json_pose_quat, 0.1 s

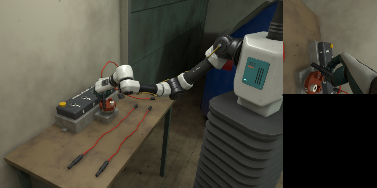R 459 -558 1006, -23 -52 -82, 90 -44 3, 12, tips 15 32 124, 24 58 126, 7 60 125, -10 42 56, -22 42 51. Base. Camera 874 400 1567, -50 -73 -47, -83 56 3
{"arm": {"position": [0.459, -0.558, 1.006], "rotation": [0.170, 0.813, 0.499, -0.247], "gripper": 0.012, "thumb": [0.015, 0.032, 0.124], "index": [0.024, 0.058, 0.126], "middle": [0.007, 0.060, 0.125], "ring": [-0.010, 0.042, 0.056], "little": [-0.022, 0.042, 0.051]}, "base": [0.000, 0.000, 0.000]}

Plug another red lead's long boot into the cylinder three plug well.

{"arm": {"position": [0.455, -0.585, 1.027], "rotation": [0.219, 0.766, 0.529, -0.293], "gripper": 0.000, "thumb": [0.018, 0.054, 0.116], "index": [0.022, 0.045, 0.121], "middle": [0.006, 0.051, 0.121], "ring": [-0.010, 0.042, 0.057], "little": [-0.021, 0.042, 0.051]}}
